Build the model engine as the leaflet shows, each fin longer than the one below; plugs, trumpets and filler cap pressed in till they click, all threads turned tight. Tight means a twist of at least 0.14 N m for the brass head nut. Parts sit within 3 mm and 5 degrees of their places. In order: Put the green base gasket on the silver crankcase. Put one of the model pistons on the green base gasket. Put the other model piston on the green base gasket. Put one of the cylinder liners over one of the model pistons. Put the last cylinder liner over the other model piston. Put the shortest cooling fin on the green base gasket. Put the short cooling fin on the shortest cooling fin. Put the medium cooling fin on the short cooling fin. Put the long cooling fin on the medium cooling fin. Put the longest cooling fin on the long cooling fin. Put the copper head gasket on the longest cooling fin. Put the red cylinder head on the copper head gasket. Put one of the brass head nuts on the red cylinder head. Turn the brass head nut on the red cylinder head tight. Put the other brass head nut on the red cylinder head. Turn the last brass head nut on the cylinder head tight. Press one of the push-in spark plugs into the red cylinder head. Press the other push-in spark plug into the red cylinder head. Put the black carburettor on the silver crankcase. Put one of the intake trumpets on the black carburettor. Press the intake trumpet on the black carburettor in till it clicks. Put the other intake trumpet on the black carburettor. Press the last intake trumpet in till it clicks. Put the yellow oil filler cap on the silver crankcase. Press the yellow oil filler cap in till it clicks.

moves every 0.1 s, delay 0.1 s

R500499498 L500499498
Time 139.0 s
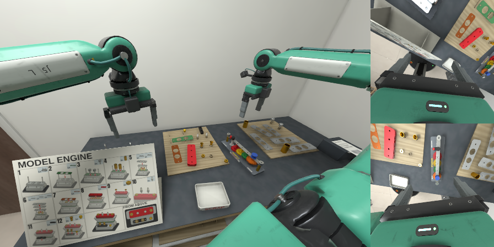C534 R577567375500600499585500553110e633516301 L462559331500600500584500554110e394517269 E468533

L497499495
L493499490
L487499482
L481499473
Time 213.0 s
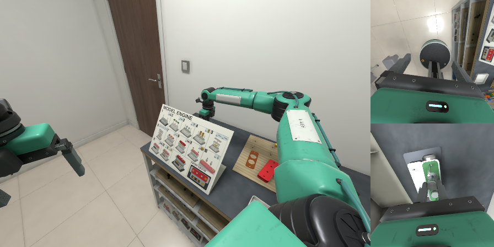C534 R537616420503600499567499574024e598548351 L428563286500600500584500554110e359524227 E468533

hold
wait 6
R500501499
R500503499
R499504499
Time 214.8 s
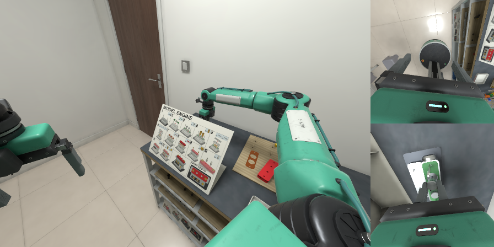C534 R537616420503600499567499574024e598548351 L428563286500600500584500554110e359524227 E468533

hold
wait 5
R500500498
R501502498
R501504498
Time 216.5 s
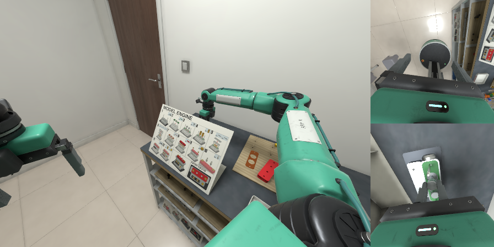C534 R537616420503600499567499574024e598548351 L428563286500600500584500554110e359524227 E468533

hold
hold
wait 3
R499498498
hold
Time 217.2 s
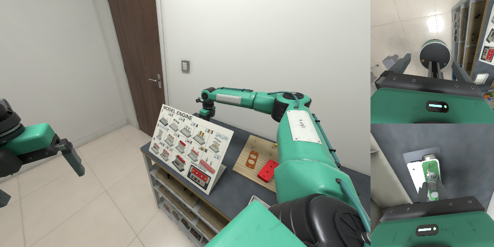C534 R537616420503600499567499574024e598548351 L428563286500600500584500554110e359524227 E468533

hold
R499500499
R499503500
R499504500
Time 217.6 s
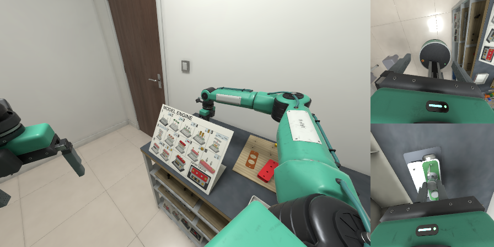C534 R537616420503600499567499574024e598548351 L428563286500600500584500554110e359524227 E468533

R499503499
R499503499
hold
hold
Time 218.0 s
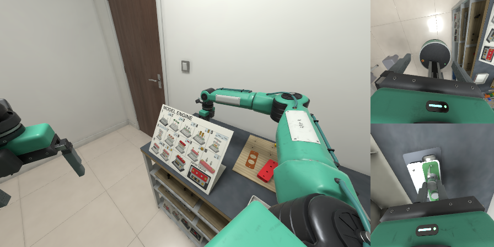C534 R536617420503600499567499574024e598549352 L428563286500600500584500554110e359524227 E468533

R500499499
R500496499
R500495498
hold
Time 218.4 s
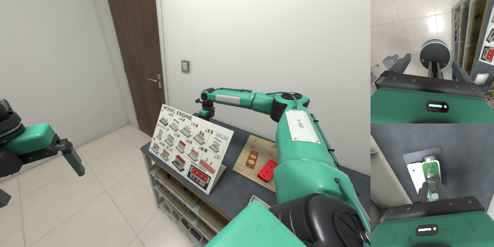C534 R536616420503600498567499574024e598549352 L428563286500600500584500554110e359524227 E468533

hold
hold
hold
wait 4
R500500500
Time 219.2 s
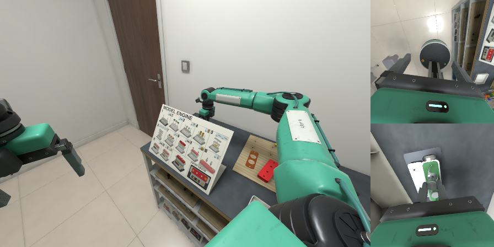C534 R536616420503600499567499574024e598549352 L428563286500600500584500554110e359524227 E468533

R501503500
R500504499
R500503499
hold
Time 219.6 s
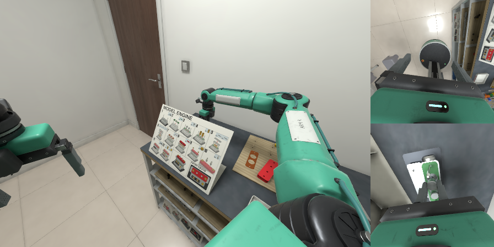C534 R536617420503600499567499574024e598549352 L428563286500600500584500554110e359524227 E468533

hold
hold
R500499499e497497501
R500495499e498495500
hold
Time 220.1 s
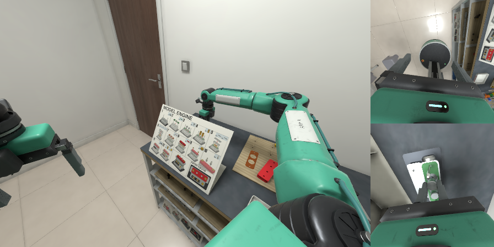C534 R537617421503600499567499574024e597548352 L428563286500600500584500554110e359524227 E468533

R500496498
hold
hold
hold
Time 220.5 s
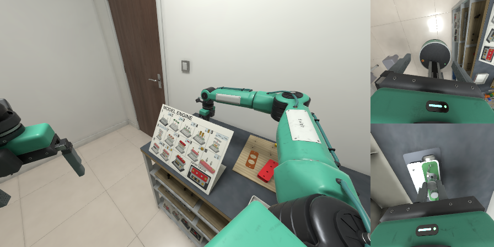C534 R537616420503600499567499574024e598548352 L428563286500600500584500554110e359524227 E468533

hold
R499499498
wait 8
R499500498
R499502497
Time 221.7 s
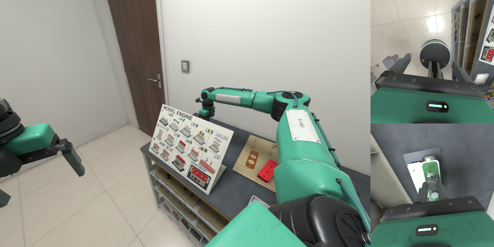C534 R536616420503600499567499574024e598548352 L428563286500600500584500554110e359524227 E468533

R499504497
R500504498
hold
hold
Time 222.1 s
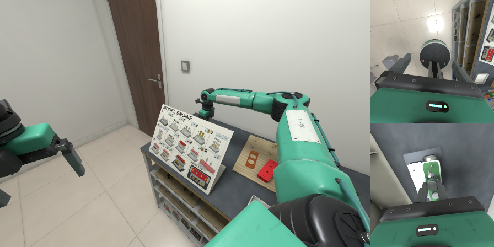C534 R536617420503600499567499574024e598548352 L428563286500600500584500554110e359524227 E468533

R500499498
R500496498
R501495499
hold
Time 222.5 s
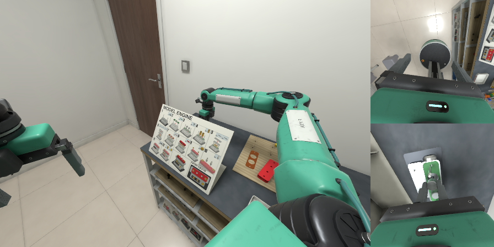C534 R536616420503600499567499574024e598548351 L428563286500600500584500554110e359524227 E468533

hold
R499498498
hold
hold
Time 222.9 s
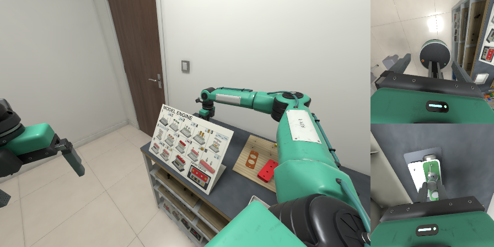C534 R536616420503600499567499574024e598548351 L428563286500600500584500554110e359524227 E468533

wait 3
R500501499
R500503499
R500503499
R500503499
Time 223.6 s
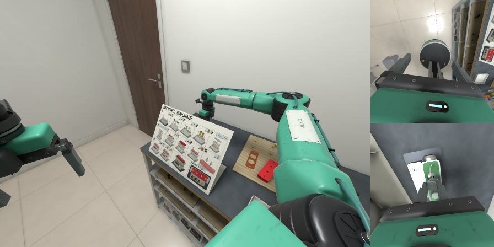C534 R536617420503600499567499574024e598548352 L428563286500600500584500554110e359524227 E468533

hold
hold
hold
R500499499
R500496499
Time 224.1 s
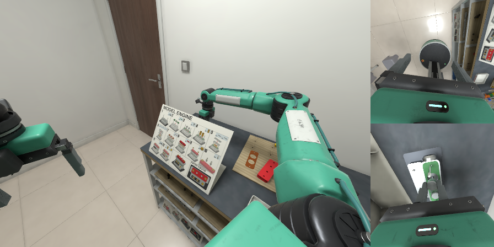C534 R536617420503600499567499574024e598549352 L428563286500600500584500554110e359524227 E468533

R500495498
hold
R500497498
hold
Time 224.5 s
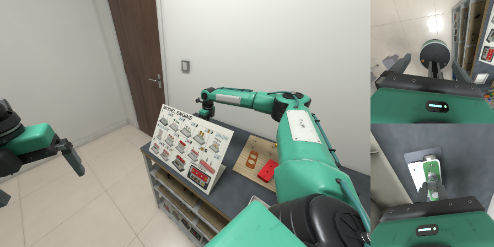C534 R536616420503600499567499574024e598548351 L428563286500600500584500554110e359524227 E468533

hold
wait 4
R501501500
R501503500
R501503499
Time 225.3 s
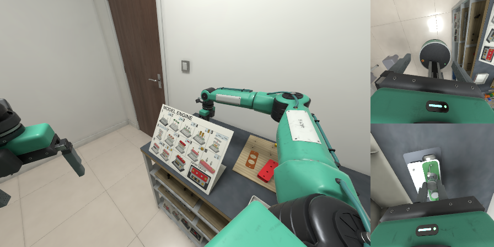C534 R537616420503600499567499574024e598548352 L428563286500600500584500554110e359524227 E468533

R500503499
hold
hold
hold
R500499499
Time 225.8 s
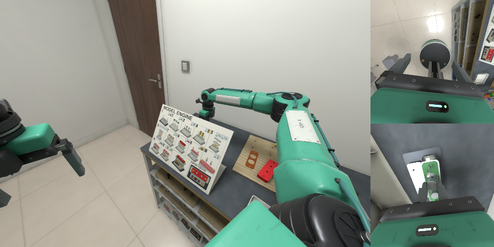C534 R537617420503600499567499574024e598549352 L428563286500600500584500554110e359524227 E468533

R500496499
R500495499
hold
hold
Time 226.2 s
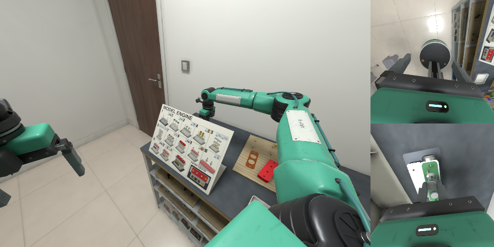C534 R537616420503600499567499574024e598549351 L428563286500600500584500554110e359524227 E468533

R500498498
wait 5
R500501499
R500503500
R500503500
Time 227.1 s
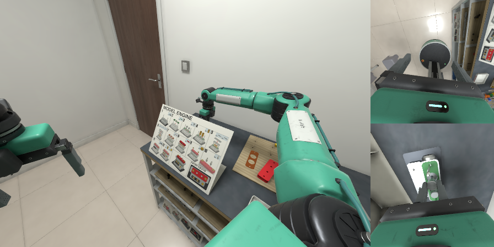C534 R537616420503600499567499574024e598549351 L428563286500600500584500554110e359524227 E468533

R499503499
hold
hold
hold
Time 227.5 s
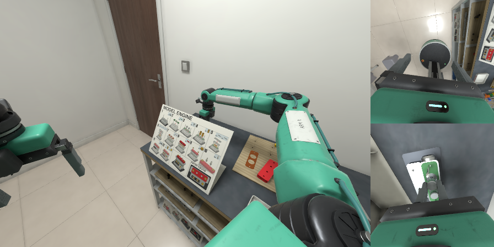C534 R537617421503600499567499574024e598549352 L428563286500600500584500554110e359524227 E468533

R500499499
R500496498
R500495498
hold
hold
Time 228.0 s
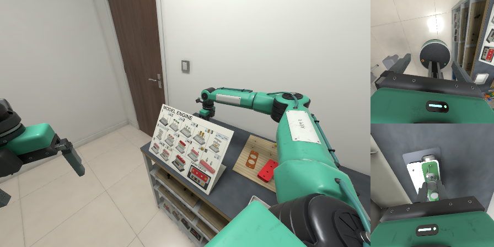C534 R537616420503600499567499574024e598549351 L428563286500600500584500554110e359524227 E468533

hold
hold
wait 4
R499500498
R498502497e497498501
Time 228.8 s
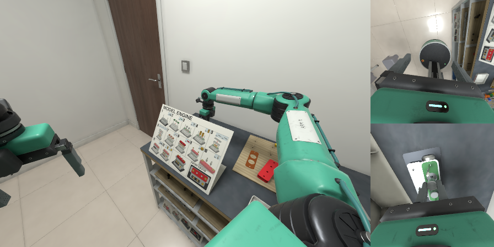C534 R537616420503600499567499574024e598549351 L428563286500600500584500554110e359524227 E468533

R499503497e497498501
R499503498
R500503498
hold
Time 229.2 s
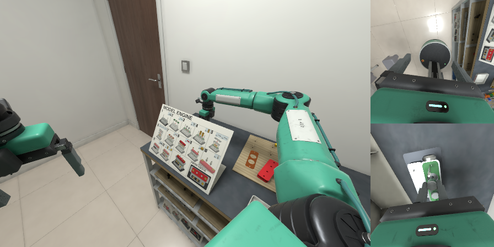C534 R536617420503600499567499574024e598548352 L428563286500600500584500554110e359524227 E468533

hold
R500499498
R500496498
R500495498
hold
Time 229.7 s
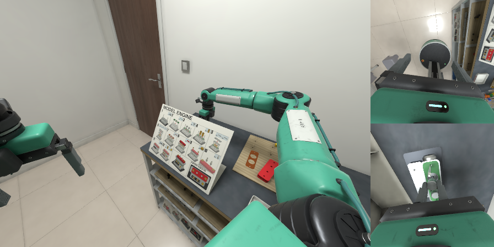C534 R536616420503600499567499574024e598548351 L428563286500600500584500554110e359524227 E468533

R500497499
hold
hold
hold
hold
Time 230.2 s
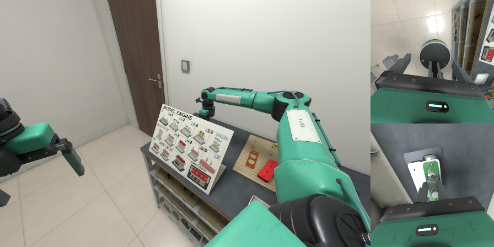C534 R536615420503600499567499574024e598548351 L428563286500600500584500554110e359524227 E468533

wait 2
R500501498
R500503498
R500504499
R500503499
hold
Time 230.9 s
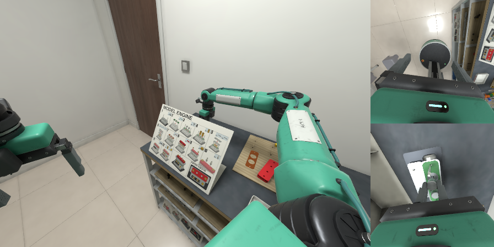C534 R536616420503600499567499574024e598548352 L428563286500600500584500554110e359524227 E468533

hold
R500499499
R500496499
R500495499
